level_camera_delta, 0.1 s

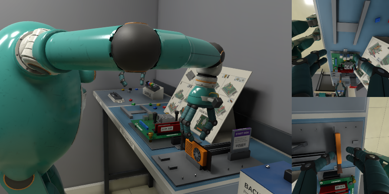R 155 274 682, -11 99 -4, -93 -12 -35, 28, tips 0 -23 146, 12 22 147, -12 22 146. L -57 210 1187, 13 93 -36, 94 0 35, 68, tips 0 43 145, 12 -42 147, -12 -42 147. Base. Camera 1223, 0 23 97, 100 -2 0

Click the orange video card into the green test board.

R501506500500500500501t500500500i500500500m500500500 L500500500500500500501t500500500m500499500 B500500500
